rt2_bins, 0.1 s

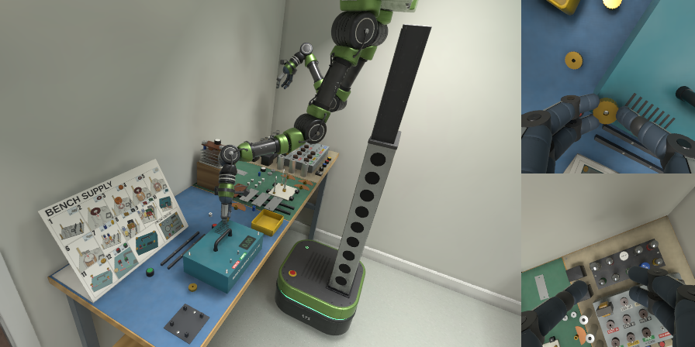R 534 -265 1243, 37 -4 -93, -26 -96 -6, 42, tips 0 -30 145, 12 29 147, -12 29 146. L 329 628 896, 0 0 -100, -47 88 0, 16, tips 0 17 144, 12 -17 146, -12 -15 146. Base. Camera -145 1382 1556, 37 -81 -46, -88 -46 9

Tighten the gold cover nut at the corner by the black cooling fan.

0 128 128 128 128 128 128 171 128 128 128 128 128 128 128 128 128 128 128 128 128 128 128 216 128 129 128 128 127 128 128 127 128 128 128 128
